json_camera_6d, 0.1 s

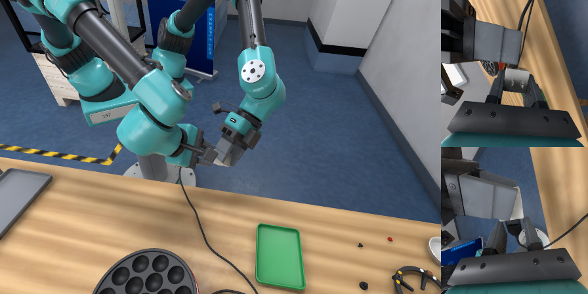R -40 20 587, 58 29 77, -22 96 -19, 33. L 12 25 565, -53 84 9, 58 28 76, 35. Camera 565, 5 -72 -69
{"right": {"position": [-0.040, 0.020, 0.587], "rotation": [0.788, 0.057, -0.613, -0.221, 0.956, -0.195], "gripper": 0.033}, "left": {"position": [0.012, 0.025, 0.565], "rotation": [-0.617, -0.455, 0.642, 0.585, 0.281, 0.761], "gripper": 0.035}}

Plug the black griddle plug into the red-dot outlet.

{"right": {"position": [-0.040, 0.020, 0.587], "rotation": [0.789, 0.055, -0.612, -0.218, 0.956, -0.196], "gripper": 0.045}, "left": {"position": [0.013, 0.025, 0.565], "rotation": [-0.617, -0.455, 0.642, 0.585, 0.281, 0.761], "gripper": 0.026}}
